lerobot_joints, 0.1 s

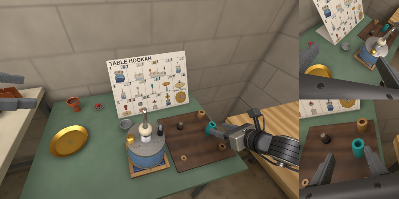R joints 6 76 -42 120 -163 23 50, 433 -279 108, 73 31 -61, 40 -92 1, 56. L joints 8 46 37 133 -86 97 -13, 361 290 366, 58 -58 -57, -71 -71 0, 110. Torso joints 410. Base. Head 0 43. Camera 123 0 559, 73 0 -68, 0 -100 0
{"right_j1.pos": 5.9, "right_j2.pos": 75.9, "right_j3.pos": -41.6, "right_j4.pos": 119.6, "right_j5.pos": -163.1, "right_j6.pos": 22.5, "right_j7.pos": 49.9, "right_grip.pos": 51, "left_j1.pos": 7.8, "left_j2.pos": 45.6, "left_j3.pos": 37.5, "left_j4.pos": 132.6, "left_j5.pos": -86.4, "left_j6.pos": 97.0, "left_j7.pos": -12.5, "left_grip.pos": 100, "t1.pos": 410.5, "forward.pos": 0.0, "left.pos": 0.0, "turn_left.pos": 0.0, "pan.pos": -0.1, "tilt.pos": 43.1}

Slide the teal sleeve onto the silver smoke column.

{"right_j1.pos": -9.7, "right_j2.pos": 67.2, "right_j3.pos": -23.5, "right_j4.pos": 118.5, "right_j5.pos": -163.0, "right_j6.pos": 25.7, "right_j7.pos": 43.5, "right_grip.pos": 51, "left_j1.pos": 7.9, "left_j2.pos": 45.7, "left_j3.pos": 37.5, "left_j4.pos": 132.6, "left_j5.pos": -86.3, "left_j6.pos": 97.0, "left_j7.pos": -12.4, "left_grip.pos": 100, "t1.pos": 409.8, "forward.pos": -0.2, "left.pos": 0.0, "turn_left.pos": 0.0, "pan.pos": -0.2, "tilt.pos": 43.0}
